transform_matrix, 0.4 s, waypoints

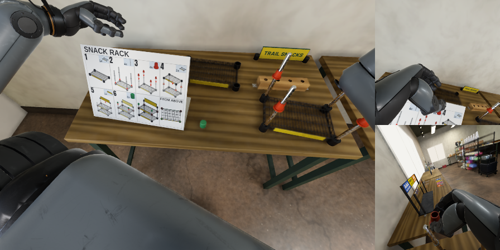R 780 -314 302, 82 1 -58, 1 -100 -1, 18, tips 17 28 124, 25 64 124, 6 62 123, -14 43 56. L 451 439 380, 49 -71 -50, -83 -56 -1, 34, tips 16 -22 124, 26 -72 125, 6 -72 125, -13 -40 66. Base. Camera 111 33 643, 47 25 -85, 47 -88 0
right matrix: 0.576 0.010 0.818 0.780 0.001 -1.000 0.011 -0.314 0.818 -0.005 -0.576 0.302; gripper: 0.018; thumb: 0.017 0.028 0.124; index: 0.025 0.064 0.124; middle: 0.006 0.062 0.123; ring: -0.014 0.043 0.056
left matrix: 0.277 -0.829 0.487 0.451 -0.421 -0.560 -0.714 0.439 0.864 -0.008 -0.504 0.380; gripper: 0.034; thumb: 0.016 -0.022 0.124; index: 0.026 -0.072 0.125; middle: 0.006 -0.072 0.125; ring: -0.013 -0.040 0.066
base: 0.000 0.000 0.000

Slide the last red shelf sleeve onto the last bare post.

right matrix: 0.653 0.012 0.757 0.820 0.058 -0.998 -0.034 -0.311 0.755 0.066 -0.652 0.293; gripper: 0.003; thumb: 0.018 0.038 0.122; index: 0.025 0.058 0.123; middle: 0.006 0.060 0.123; ring: -0.013 0.042 0.058
left matrix: 0.282 -0.828 0.484 0.451 -0.428 -0.560 -0.709 0.439 0.859 -0.007 -0.512 0.380; thumb: 0.017 -0.022 0.124
